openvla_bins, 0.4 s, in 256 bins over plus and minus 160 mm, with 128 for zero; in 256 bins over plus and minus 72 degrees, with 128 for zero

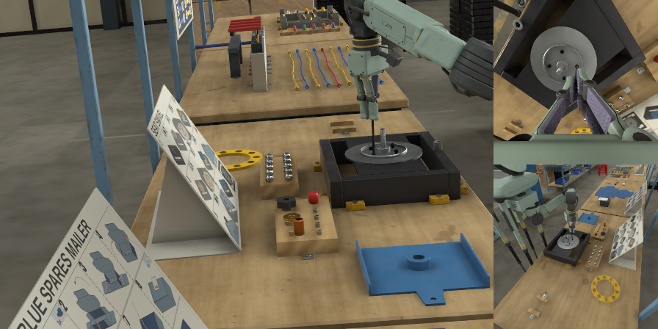R 285 -121 1806, 11 94 32, -71 30 -64, 4. Base. Camera 614, -9 -95 -29

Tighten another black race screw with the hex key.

128 126 127 123 78 113 0 128 128 128
